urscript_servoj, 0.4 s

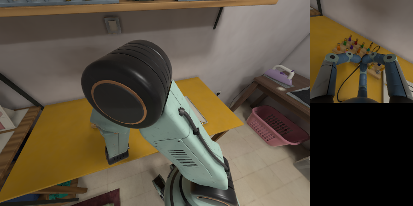R joints -41 24 137 48 -67 86, 459 209 209, 95 -4 -31, -9 -98 -16, 3, tips 0 -11 131, 8 6 130, -4 8 131. Torso joints 266. Base. Head -34 49. Camera 38 166 713, 55 -37 -75, -56 -83 0
servoj([-0.7212, 0.4126, 2.3993, 0.8338, -1.1707, 1.4955])
rq_move(249)
set_thumb([0.000, -0.011, 0.131])
set_index([0.008, 0.006, 0.130])
set_middle([-0.004, 0.008, 0.131])
set_torso([0.266])
set_base([0.000, 0.000, 0.0000])
set_head([-0.5945, 0.8515])

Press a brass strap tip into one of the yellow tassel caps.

servoj([-0.5555, 0.6064, 2.2456, 0.9002, -1.3683, 1.3324])
rq_move(255)
set_thumb([0.000, 0.001, 0.123])
set_index([-0.005, -0.003, 0.119])
set_middle([0.007, -0.004, 0.118])
set_head([-0.5931, 0.8514])
